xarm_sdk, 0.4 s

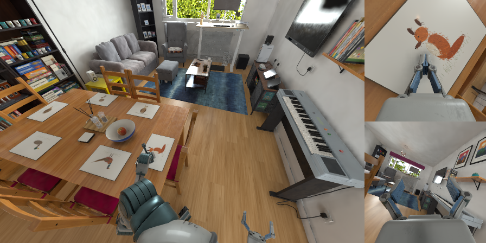R 375 -142 185, 66 48 58, 28 -87 40, 96. L 246 578 23, 41 41 -82, 88 -41 24, 0. Base. Head 45 46. Camera 66 63 927, 49 49 -72, 70 -71 0
right.set_servo_cartesian([375.1, -142.4, 185.2, 34.8, -45.4, 171.5])
right.set_gripper_position(850)
left.set_servo_cartesian([245.9, 578.1, 23.4, 163.8, -31.7, 73.7])
left.set_gripper_position(0)
base.move(0.0, 0.0, 0.0)
head.move(44.7, 45.8)

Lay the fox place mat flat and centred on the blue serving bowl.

right.set_servo_cartesian([373.1, -144.6, 185.8, 34.8, -45.3, 171.5])
left.set_servo_cartesian([241.6, 574.1, 14.2, 164.3, -30.5, 73.5])
left.set_gripper_position(3)
base.move(-78.9, -47.1, 0.1)
head.move(44.8, 45.8)
